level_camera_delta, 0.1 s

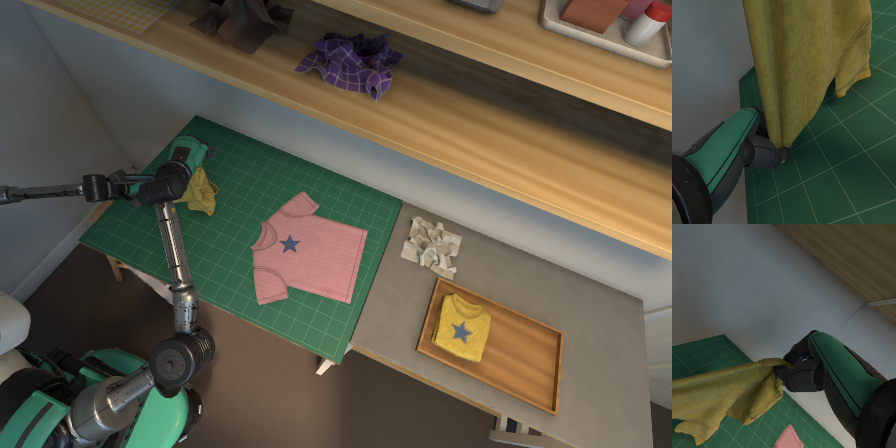R -286 705 561, 2 88 48, 6 -48 88, 0, tips 25 49 121, 16 61 126, 5 50 121, -12 52 122, -27 55 109. L -488 981 590, 1 100 0, -39 0 -92, 0, tips 15 -43 124, 21 -50 125, 2 -49 127, -13 -47 121, -28 -49 109. Base. Camera 1007, 10 87 48, 99 -12 0

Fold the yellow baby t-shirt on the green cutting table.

R500499499500500500500t496529482i504476490m500498499r500500500l500500500 L500498500t506461477i498522488m504514492r500500500l500499500
